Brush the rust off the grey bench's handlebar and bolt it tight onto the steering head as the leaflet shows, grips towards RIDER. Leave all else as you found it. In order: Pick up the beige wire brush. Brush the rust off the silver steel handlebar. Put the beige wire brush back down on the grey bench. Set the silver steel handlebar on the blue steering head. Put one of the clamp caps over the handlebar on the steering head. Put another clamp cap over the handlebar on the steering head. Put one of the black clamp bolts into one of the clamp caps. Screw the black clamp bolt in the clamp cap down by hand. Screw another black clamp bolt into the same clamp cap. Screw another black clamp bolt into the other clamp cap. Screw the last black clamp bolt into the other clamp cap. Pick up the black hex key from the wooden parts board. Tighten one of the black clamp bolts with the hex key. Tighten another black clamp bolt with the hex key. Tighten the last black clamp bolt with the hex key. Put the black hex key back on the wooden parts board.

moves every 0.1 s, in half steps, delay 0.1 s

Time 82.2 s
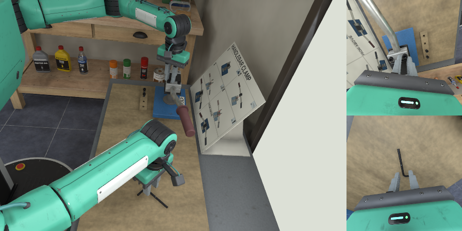C541 R504664354500600500437500422025e440603286 L512637457500600501409500541016e448590524

L488498468
L505498485
L518498515
L518498538
L511498540
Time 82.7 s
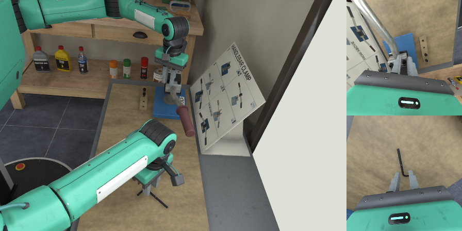C541 R504663354500600500437500422025e440603286 L512637454499600501409499541017e449591523

L493502519
L479500486
L476496464e507496486
L487496464e509494480
L503496480
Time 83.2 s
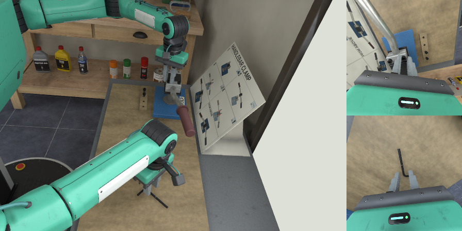C541 R504663354500600500437500422025e440603286 L511638454500600501409500541016e449590523

L516498510
L517498529
L518498534
hold
hold
